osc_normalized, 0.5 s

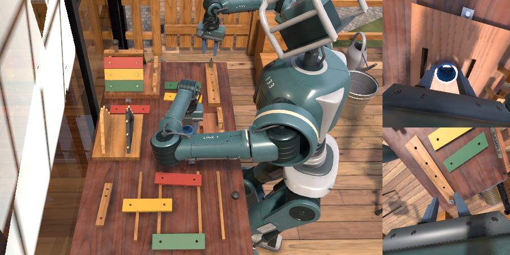R 420 -360 147, 0 0 -100, 100 0 0, 38. L 389 10 40, 0 0 -100, -94 -35 0, 49. Base. Camera 70 951 1098, 21 -66 -72, -95 -33 2

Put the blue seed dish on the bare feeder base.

[0.000, 0.000, 0.000, 0.000, 0.000, 0.000, 0.32, 0.000, 0.000, -0.007, 0.000, 0.000, 0.000, -0.17, 0.000, 0.000, 0.000]
